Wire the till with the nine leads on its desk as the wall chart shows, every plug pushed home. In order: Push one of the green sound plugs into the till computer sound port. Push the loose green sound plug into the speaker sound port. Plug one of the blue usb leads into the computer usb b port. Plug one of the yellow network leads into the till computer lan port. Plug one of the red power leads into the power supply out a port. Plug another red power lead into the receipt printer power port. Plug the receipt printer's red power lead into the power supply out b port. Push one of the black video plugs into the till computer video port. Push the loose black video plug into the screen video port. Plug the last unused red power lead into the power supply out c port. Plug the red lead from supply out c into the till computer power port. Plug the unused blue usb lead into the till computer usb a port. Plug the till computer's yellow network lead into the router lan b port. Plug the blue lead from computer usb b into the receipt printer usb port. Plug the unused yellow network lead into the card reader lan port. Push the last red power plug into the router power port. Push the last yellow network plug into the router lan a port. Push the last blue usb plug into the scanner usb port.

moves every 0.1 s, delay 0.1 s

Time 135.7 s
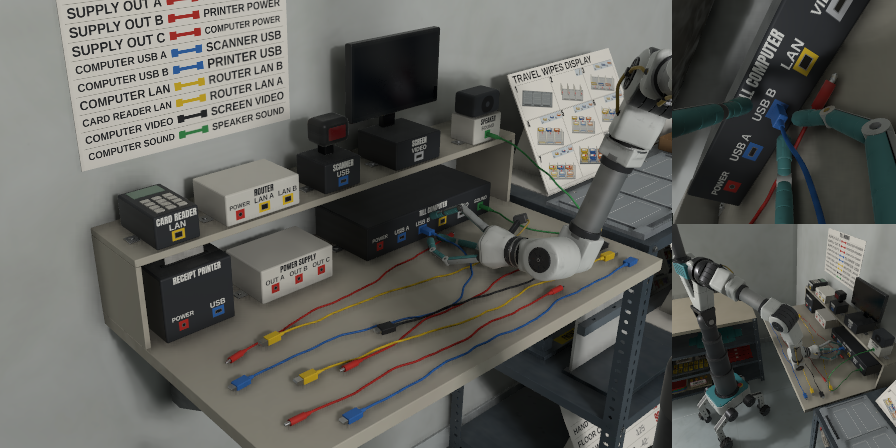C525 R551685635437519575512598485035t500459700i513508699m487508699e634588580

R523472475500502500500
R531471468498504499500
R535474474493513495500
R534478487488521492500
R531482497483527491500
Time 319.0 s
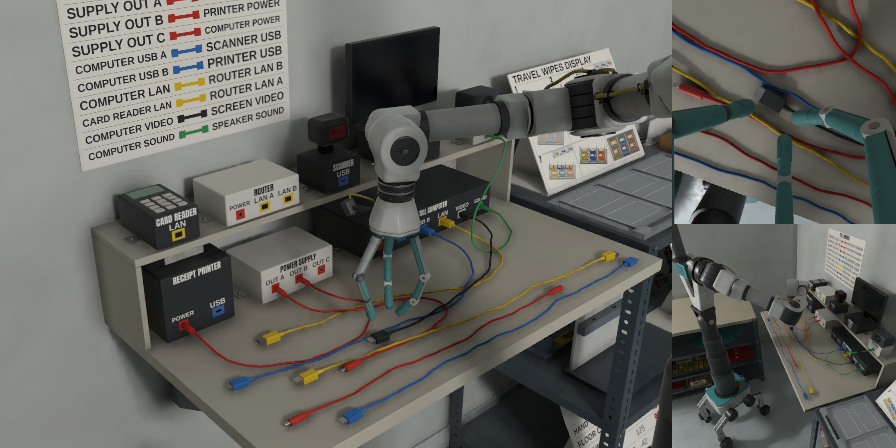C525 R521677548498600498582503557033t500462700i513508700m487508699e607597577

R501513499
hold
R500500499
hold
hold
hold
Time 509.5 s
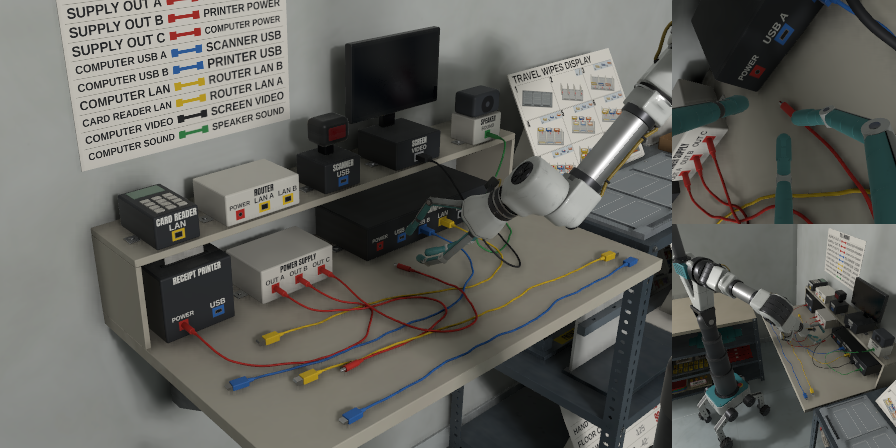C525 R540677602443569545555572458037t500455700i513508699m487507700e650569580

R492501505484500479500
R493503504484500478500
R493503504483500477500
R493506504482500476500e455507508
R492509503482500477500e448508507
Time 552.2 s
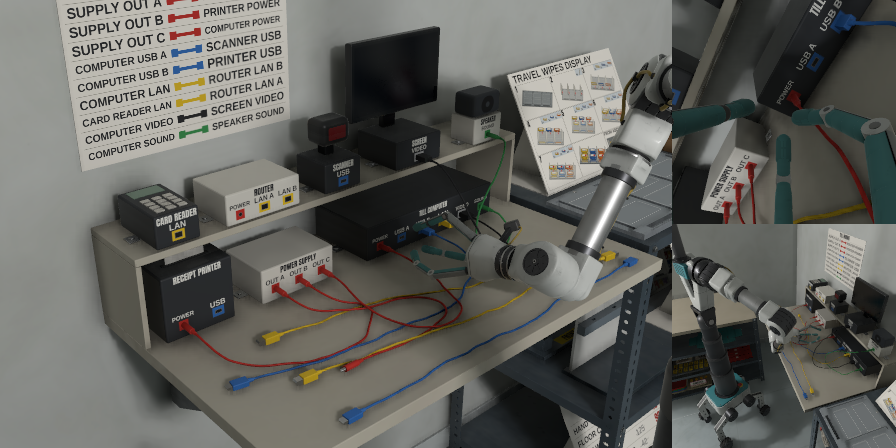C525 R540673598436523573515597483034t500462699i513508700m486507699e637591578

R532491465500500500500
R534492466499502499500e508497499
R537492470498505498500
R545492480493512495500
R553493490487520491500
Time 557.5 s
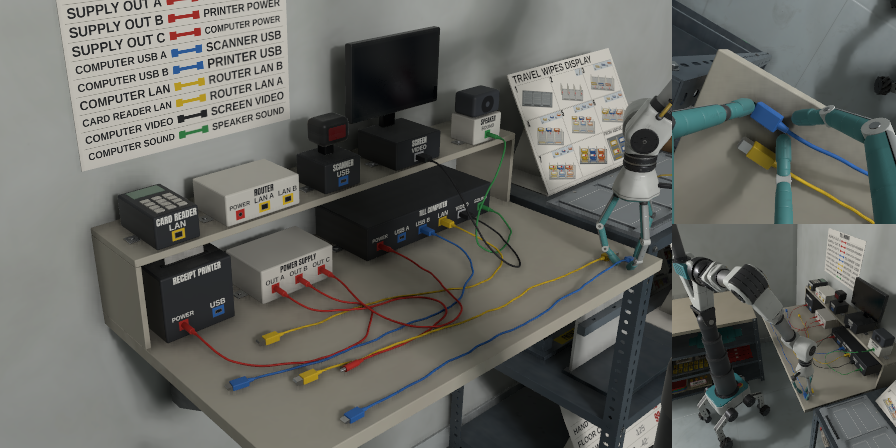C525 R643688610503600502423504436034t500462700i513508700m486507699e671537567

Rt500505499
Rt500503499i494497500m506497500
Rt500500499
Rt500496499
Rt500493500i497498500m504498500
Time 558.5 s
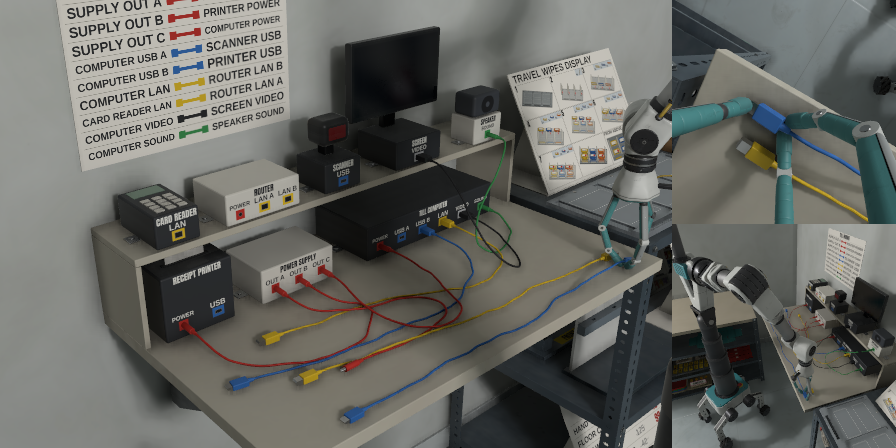C525 R643688610503600502424503436026t500459700i507504700m493504700e671537567

Rt500508499
Rt500509499
hold
Rt500502500i501499500
Rt500498499i501498499m500498499
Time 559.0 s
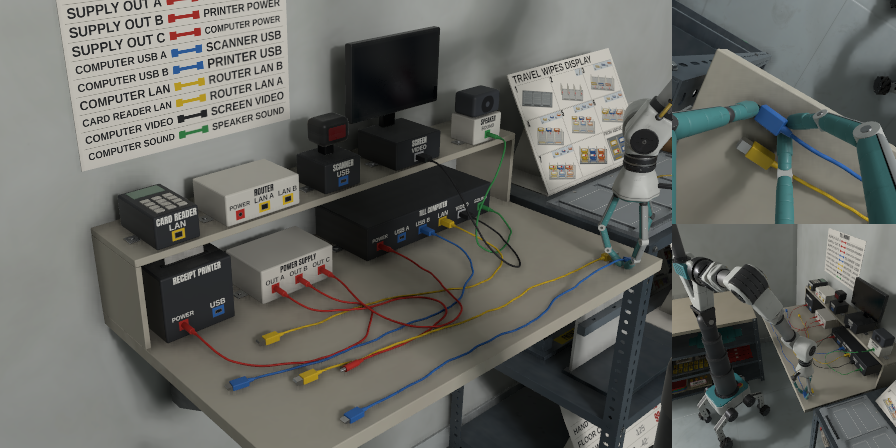C525 R643688610503600502424504436022t500466699i507505700m492505700e671537567

Rt500495500i501497499m501497499
R499499498503500497500t500492500i501496499m501497499
R498498497506500494500t500493501i500499500m500499500
R497497495509500489500t500497501i499501501m500501501
R496497494512500486500t500503500
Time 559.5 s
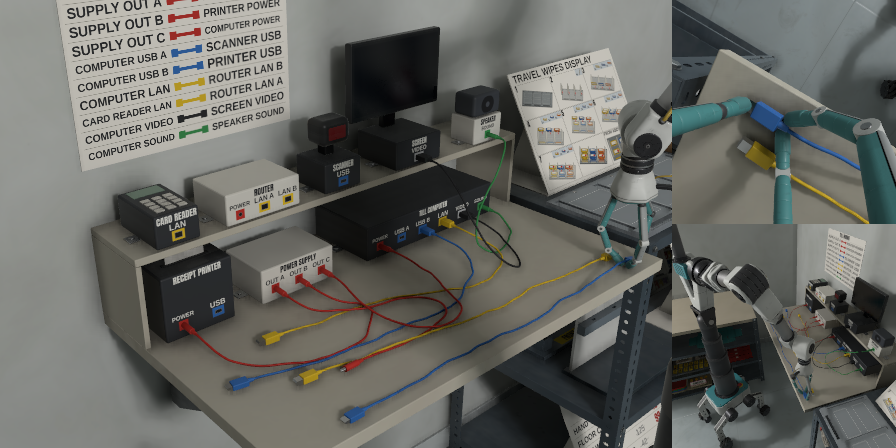C525 R643688610508600506424510436027t500457700i508502699m493503699e671537567

R495497495515500483500t500505500i499501500m500501500
R494498495516500483500
R494498496516500483500i500501500
R495498496516500483500
R496498496516500482500
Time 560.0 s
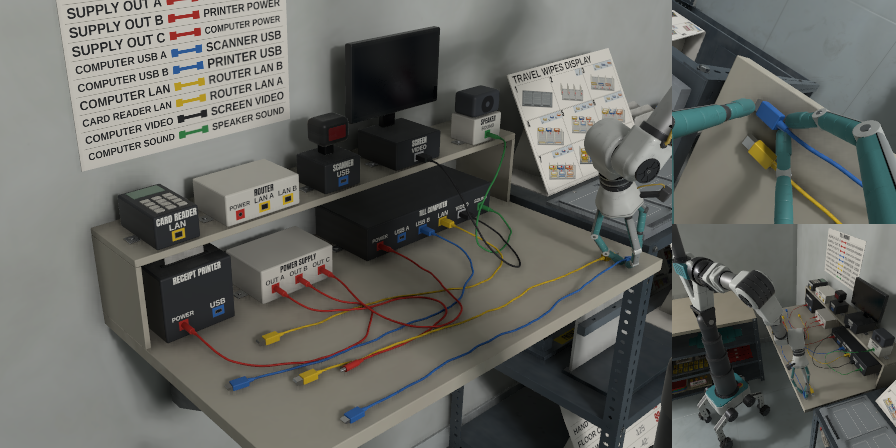C525 R643687610532591527430542442025t500462700i508504700m492504699e668542570

R496499496516500482500
R496500496515500482500
R496500495515500482500
R496500496516500482500
R497500496516500482500
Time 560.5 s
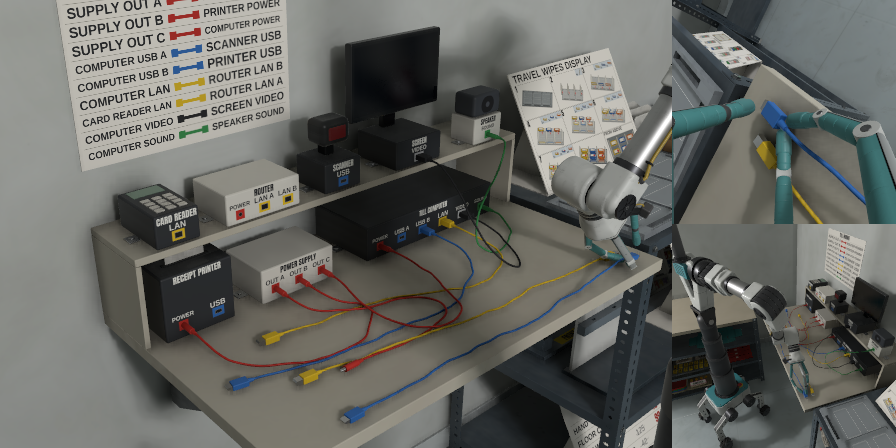C525 R643685610554571545446571454025t500462700i508505700m492504699e659558577

R497501497516500482500
R498501496516500482500
R498501496516500481500
R498501496515500482500
R498501497511500487500e478532498
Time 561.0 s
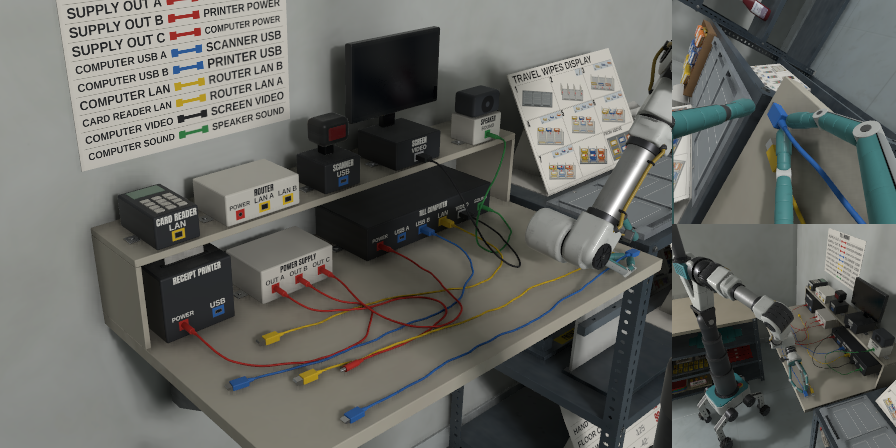C525 R642684610570541559468591474025t500462700i508505700m492504699e647579579

hold
hold
hold
hold
hold
hold
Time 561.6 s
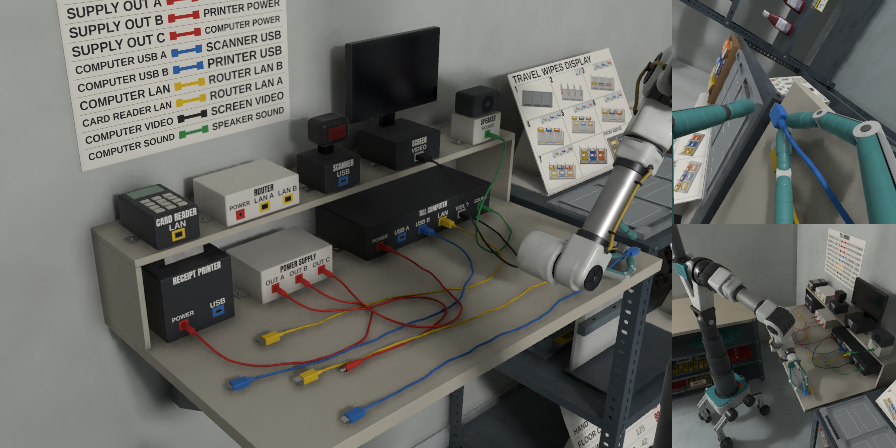C525 R642684610573531561476595480025t500462700i508505700m492504699e641587579

R501498499
R502498499
hold
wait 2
Rt500509500
Rt500506501
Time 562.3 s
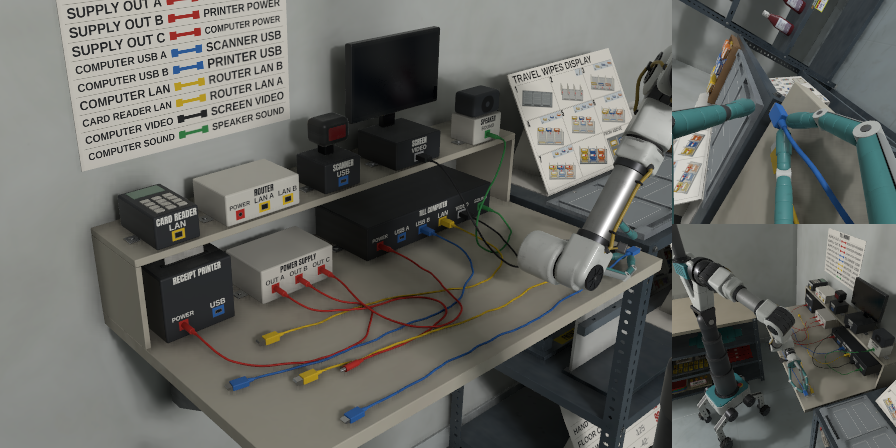C525 R642684610573531561476595480025t500462700i508505700m492504699e642587579

Rt500506501
Rt500506501
Rt500507500
Rt500508500
Rt500508499
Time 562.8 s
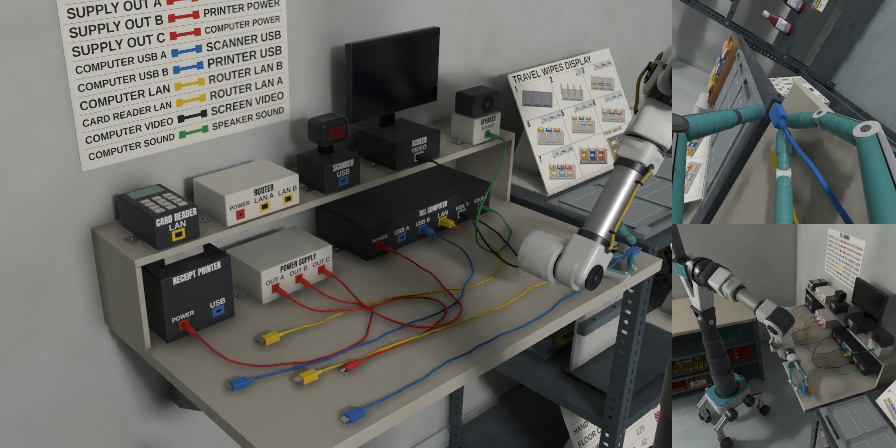C525 R642684610573531561476595480017t500474701i508505700m492504699e642587579

Rt500508499
Rt500508499
Rt500508499
hold
hold
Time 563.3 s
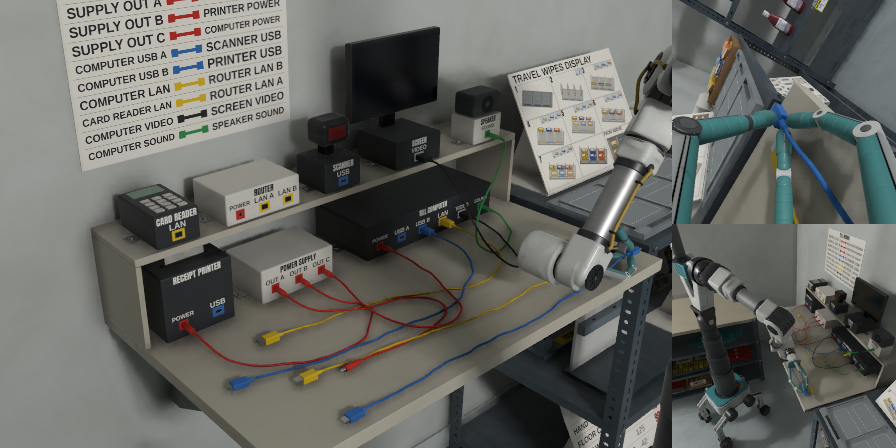C525 R642684610573531561476595480008t500486700i508505700m492504699e642587579

Ri499499499
Rt500505500i497497499m503498500
Rt500504501i494496499m505497500
Ri493495498m506497500
Rt500505500i492494498m507496499
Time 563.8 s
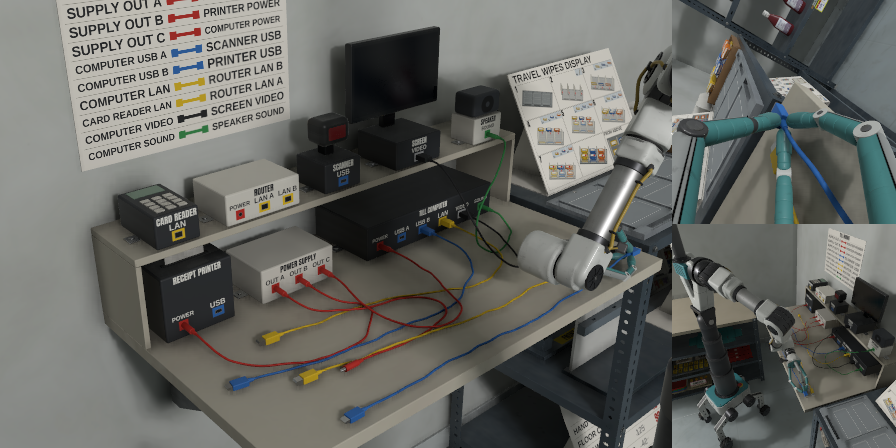C525 R642684610573531561476595480006t500490700i508505700m492505700e642587579

Rt500506499i491494497m509496497
Rt500508497i489494495
Rt500506497i490495496m506496497
hold
hold
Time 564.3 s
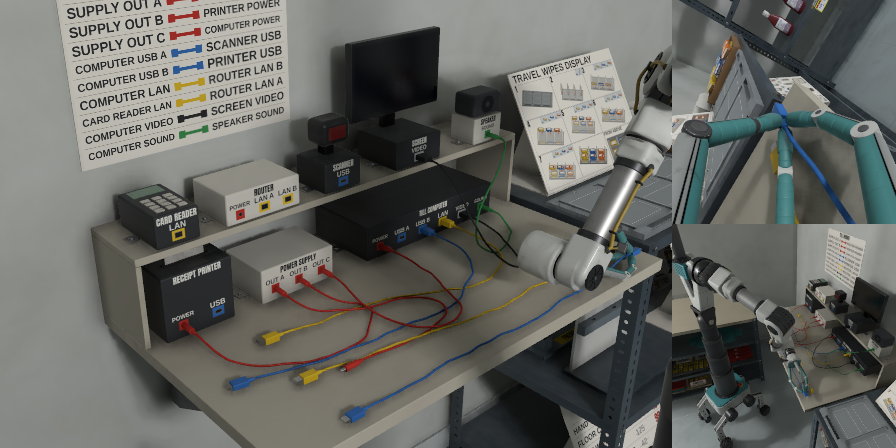C525 R642684610573531561476595480005t500492700i508504701m493505701e642587579

hold
R499491498
R497483496
R492478492
R488479488
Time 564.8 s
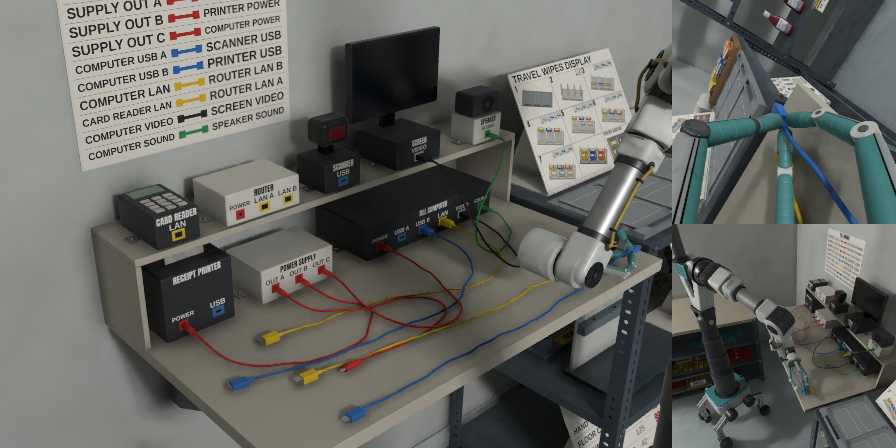C525 R642681609573531561476595480005t500492700i508504701m493505701e643585579

R486483487
R488488488e493497502
R493493492e493497502
hold
R499498498
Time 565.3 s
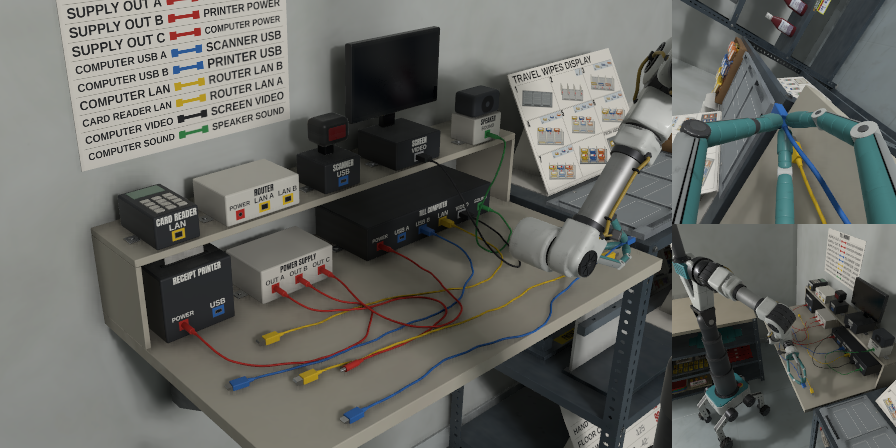C525 R637675605573531561476595480005t500492700i508504701m493505701e641583580

hold
hold
R495497497499495501500
R490495496499490502500
R484493494498483503500
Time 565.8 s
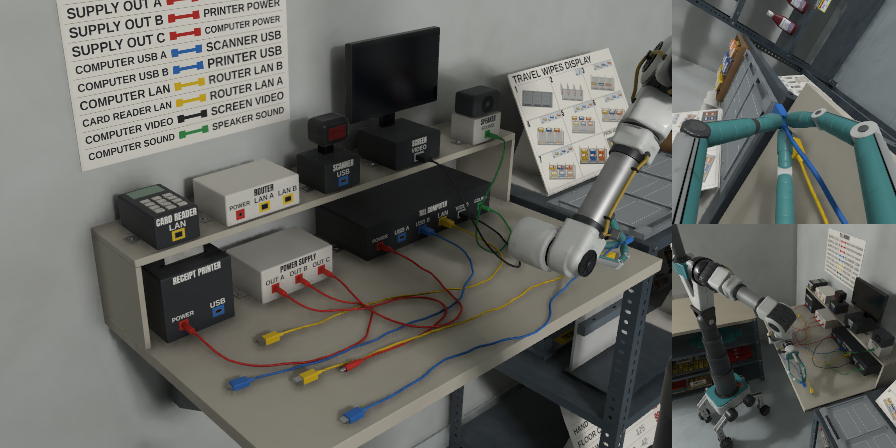C525 R635675605571532563476595479005t500492700i508504701m493505701e641583580

R480492494498480504500
R478491493497478505500
R476491493498477505500
R475492492498476504500
R472493491499476504500
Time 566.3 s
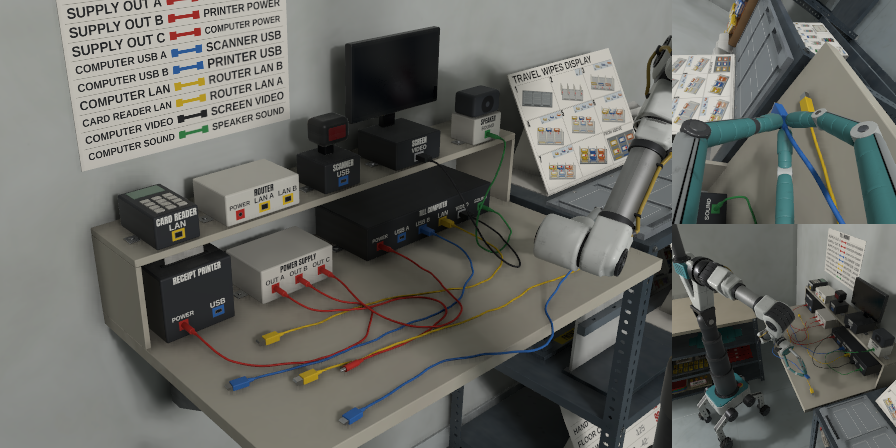C525 R624672604546538580478592469005t500492700i508504701m493505701e645580580

R469494490500476503500
R467495489502476502500
R465496488503476502500
R464496488503476502500
R463496488503476502500
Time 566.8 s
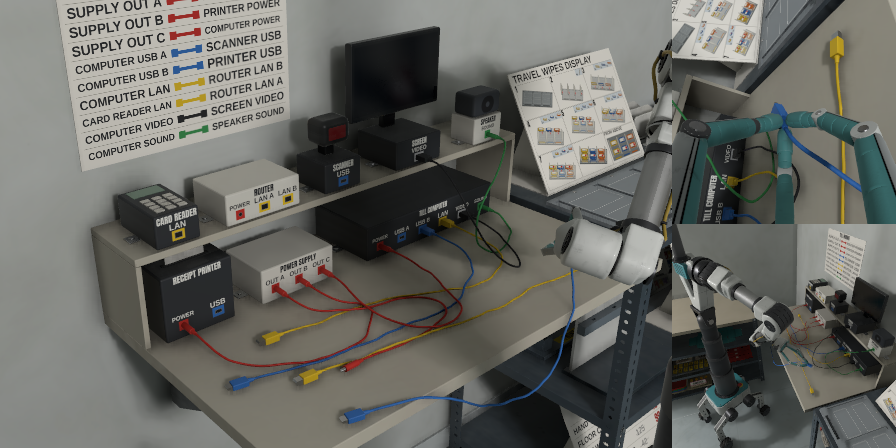C525 R606670600509538592489592463005t500492700i508504701m493505701e646581579

R463496489503477502500
R462497491503477502500
R461498494502476502500
R458500498502476502500
R457502503502476503500
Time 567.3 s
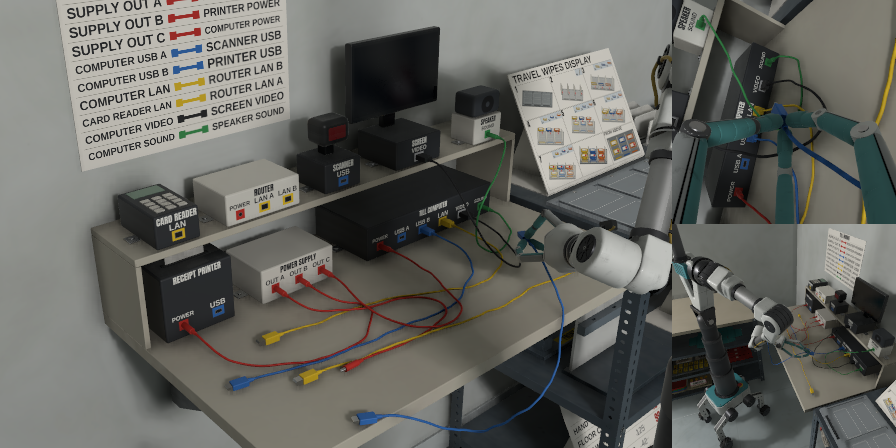C525 R588669597479535591498593464005t500492700i508504701m493505701e646582579

R454505508501476503500
R452506512501476503500
R449508517500476503500
R449510523500478503500
R453514529500483502500e490499503
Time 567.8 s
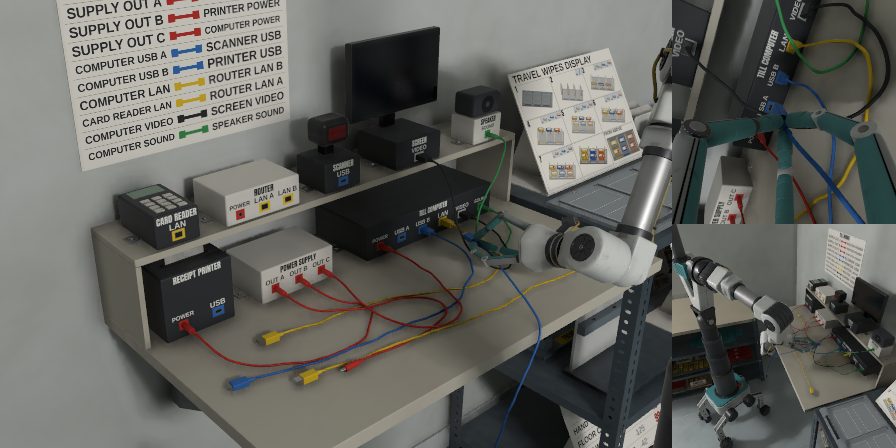C525 R565672602446531578506594467005t500492700i508504701m493505701e647580579

R459516532500488501500
R467517530500493501500
R475517525
R481516520
R485514515
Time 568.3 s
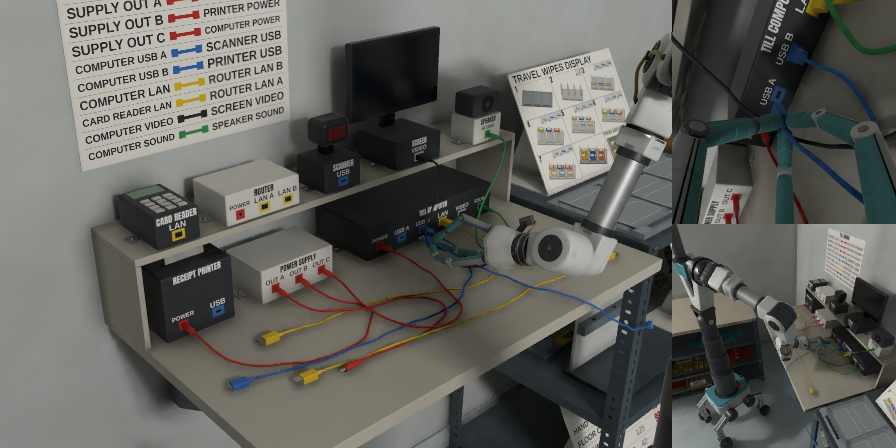C525 R548680614435530570509594469005t500492700i508504701m493505701e641582580

R491509509
R496504504
hold
hold
R500498498
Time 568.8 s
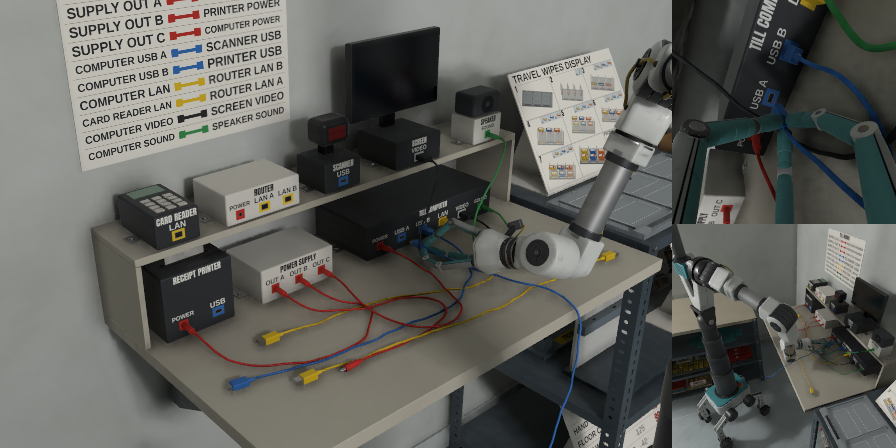C525 R545684618435530570509594468005t500492700i508504701m493505701e637585580

hold
hold
R498498503
R494497509500499499500
R492497512
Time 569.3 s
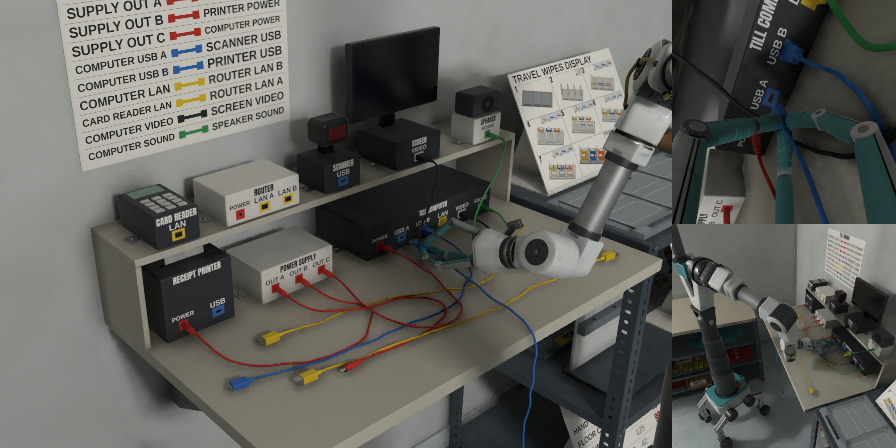C525 R544684619435530570510594468005t500492700i508504701m493505701e637585580

R492498510
R495499505
hold
hold
R500498499
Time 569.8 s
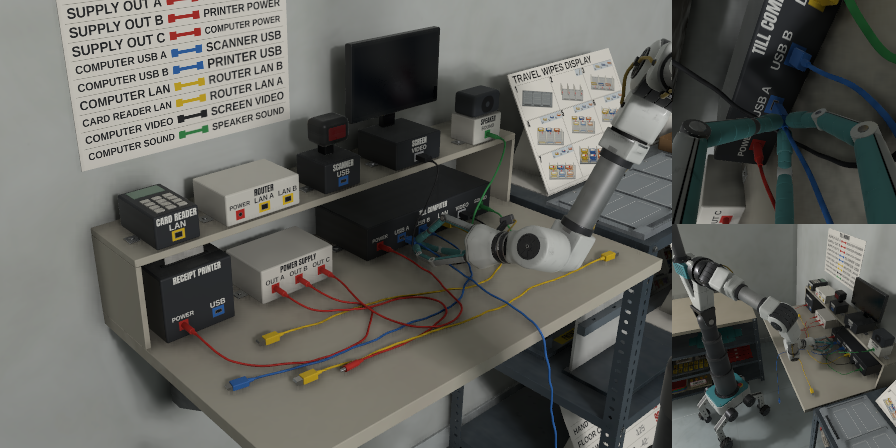C525 R542684622435531569510594468005t500492700i508504701m493505701e637585580

hold
hold
hold
hold
hold
